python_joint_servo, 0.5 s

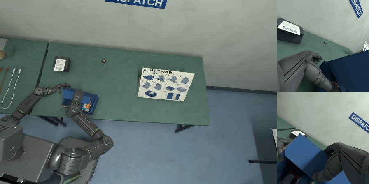R joints 22 24 -57 116 -9 -67 63, 474 -4 983, 29 21 -93, 94 10 32, 52, tips 13 5 104, 18 69 105, 3 69 105, -11 68 102, -23 69 92. L joints 12 19 -16 65 101 -42 -9, 525 123 868, 1 -94 -33, -99 -6 14, 81, tips 20 13 103, 18 -89 104, 3 -90 105, -10 -90 102, -23 -87 86. Torso joints 864. Base. Camera 139 -413 2227, 38 -1 -93, 26 -96 12
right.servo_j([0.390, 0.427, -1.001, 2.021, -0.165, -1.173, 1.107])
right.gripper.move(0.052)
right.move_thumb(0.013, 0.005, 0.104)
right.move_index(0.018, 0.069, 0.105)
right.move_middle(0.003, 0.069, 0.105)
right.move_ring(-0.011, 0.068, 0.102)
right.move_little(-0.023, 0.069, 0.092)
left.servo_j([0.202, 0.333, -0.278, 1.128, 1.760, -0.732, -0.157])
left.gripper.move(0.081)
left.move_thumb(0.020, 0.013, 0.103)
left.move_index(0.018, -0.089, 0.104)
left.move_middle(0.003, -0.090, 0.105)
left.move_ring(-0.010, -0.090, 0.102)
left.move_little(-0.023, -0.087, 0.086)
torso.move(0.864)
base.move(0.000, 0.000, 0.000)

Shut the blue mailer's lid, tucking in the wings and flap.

right.servo_j([0.196, 0.382, -1.112, 1.911, -0.731, -1.111, 1.320])
right.gripper.move(0.026)
right.move_thumb(0.013, 0.017, 0.104)
right.move_index(0.018, 0.064, 0.105)
right.move_middle(0.003, 0.065, 0.105)
right.move_ring(-0.011, 0.064, 0.102)
right.move_little(-0.023, 0.064, 0.092)
left.servo_j([0.200, 0.320, -0.266, 1.109, 1.770, -0.733, -0.208])
left.gripper.move(0.074)
left.move_thumb(-0.002, 0.004, 0.102)
left.move_index(0.018, -0.089, 0.105)
left.move_little(-0.023, -0.088, 0.086)
